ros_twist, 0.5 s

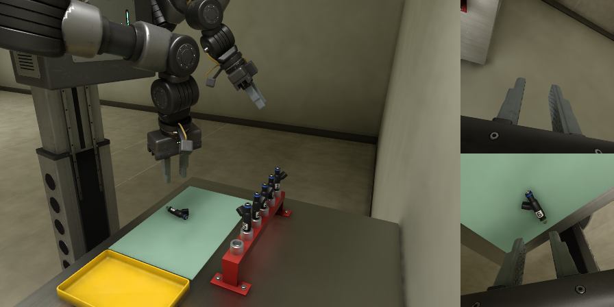R 446 -81 119, -20 15 -97, -34 -94 -8, 31. L 496 235 247, 52 33 -79, -43 90 9, 31. Camera 933 -579 438, -52 78 -36, 83 56 2

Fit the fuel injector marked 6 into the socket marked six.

right_twist: {linear: {x: -0.020, y: 0.012, z: -0.090}, angular: {x: -0.16, y: -0.12, z: 0.46}}
right_gripper: {position: 0.031}
left_twist: {linear: {x: 0.000, y: 0.000, z: 0.000}, angular: {x: 0.00, y: 0.00, z: 0.00}}
left_gripper: {position: 0.031}
